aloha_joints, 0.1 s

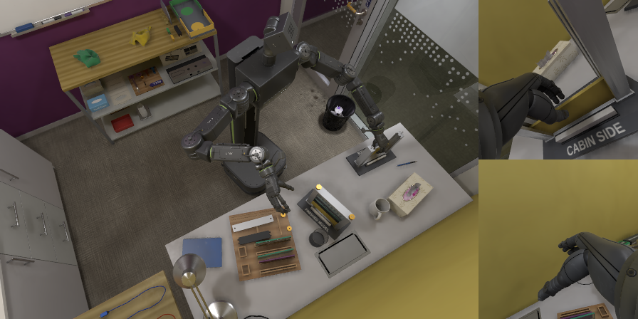R joints 90 85 -72 119 38 -60 118, 562 -402 1296, 80 28 -53, 47 -84 26, 81, tips 13 -10 103, 18 89 104, 3 90 105, -11 90 102, -24 88 86. L joints 51 44 -68 56 73 -25 -4, 651 340 846, 13 -3 -99, -97 21 -13, 20, tips 12 -23 105, 20 -56 105, 5 -56 105, -8 -34 55, -18 -33 49. Torso joints 801. Base. Camera 677 -738 2291, -33 28 -90, 68 73 -2
[0.891, 0.760, -1.181, 0.982, 1.277, -0.442, -0.068, 0.25, 0.012, -0.023, 0.105, 0.020, -0.056, 0.105, 0.005, -0.056, 0.105, -0.008, -0.034, 0.055, -0.018, -0.033, 0.049, 1.576, 1.485, -1.254, 2.080, 0.656, -1.052, 2.057, 1.00, 0.013, -0.010, 0.103, 0.018, 0.089, 0.104, 0.003, 0.090, 0.105, -0.011, 0.090, 0.102, -0.024, 0.088, 0.086, 0.801, 0.000, 0.000, 0.000]

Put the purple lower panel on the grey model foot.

[0.915, 0.807, -1.177, 1.068, 1.224, -0.490, 0.012, 0.25, 0.012, -0.023, 0.105, 0.020, -0.056, 0.105, 0.005, -0.055, 0.105, -0.008, -0.034, 0.054, -0.018, -0.033, 0.048, 1.576, 1.486, -1.254, 2.080, 0.657, -1.052, 2.058, 1.00, 0.013, -0.010, 0.103, 0.018, 0.089, 0.104, 0.003, 0.090, 0.105, -0.011, 0.090, 0.102, -0.024, 0.088, 0.086, 0.801, 0.000, 0.000, 0.000]
